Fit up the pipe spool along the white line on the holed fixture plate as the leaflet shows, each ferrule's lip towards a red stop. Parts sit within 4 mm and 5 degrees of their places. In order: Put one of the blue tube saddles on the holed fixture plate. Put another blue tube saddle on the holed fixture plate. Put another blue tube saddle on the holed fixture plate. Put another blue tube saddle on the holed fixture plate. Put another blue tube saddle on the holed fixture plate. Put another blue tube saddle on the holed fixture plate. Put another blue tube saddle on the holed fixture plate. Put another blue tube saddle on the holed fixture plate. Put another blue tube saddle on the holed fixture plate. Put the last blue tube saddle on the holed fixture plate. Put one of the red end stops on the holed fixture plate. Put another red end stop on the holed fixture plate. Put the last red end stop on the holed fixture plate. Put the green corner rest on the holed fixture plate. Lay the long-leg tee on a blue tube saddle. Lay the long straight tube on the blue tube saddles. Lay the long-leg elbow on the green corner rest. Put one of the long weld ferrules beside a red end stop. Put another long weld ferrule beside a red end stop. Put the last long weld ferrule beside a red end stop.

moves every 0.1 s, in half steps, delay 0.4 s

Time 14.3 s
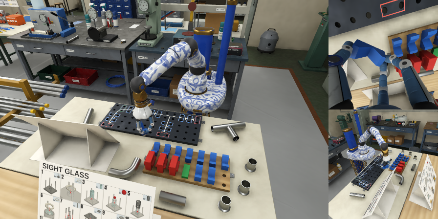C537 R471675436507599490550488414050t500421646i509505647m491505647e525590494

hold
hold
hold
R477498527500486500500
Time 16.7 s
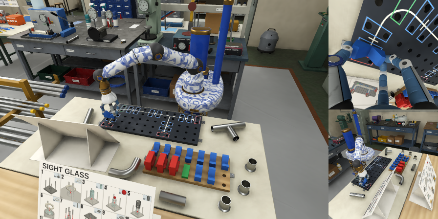C537 R423689488518598495595482476050t500421646i509505647m491505647e487603514

R497508496496502498500
R499512497
R500514500500500500500
R500516500
R500516500
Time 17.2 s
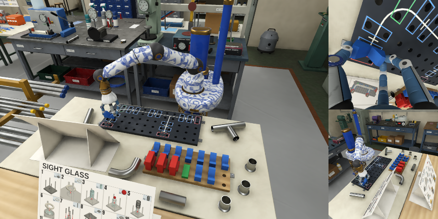C537 R423689487518598494595481476050t500421646i509505647m491505647e486603514

R500514500
R500510500
R500506500
hold
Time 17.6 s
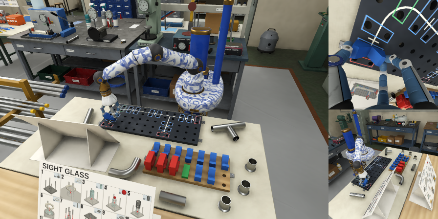C537 R423693487518598494595481475050t500421646i509505647m491505647e485605514

hold
Rt500502502i505503500m495503500
Rt500506504
Rt500507504
